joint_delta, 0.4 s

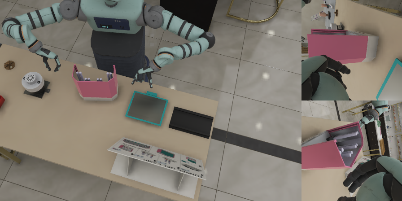R joints 69 80 -14 112 -98 94 105, 502 -229 258, 46 2 -89, -2 100 1, 17, tips 12 25 104, 20 54 105, 5 54 105. L joints 43 81 -11 131 112 -63 -35, 480 197 137, 60 -7 -79, 10 99 -1, 60, tips 13 9 104, 14 -89 104, 5 -37 66. Torso joints 137. Base. Camera 1195 270 1406, -44 -1 -90, -8 100 2

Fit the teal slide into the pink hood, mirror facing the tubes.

R505501500500500503501501t500500500i500500500m499500500 L443498542504513507452501t500501500i499500500m501501497 T498 B500500500
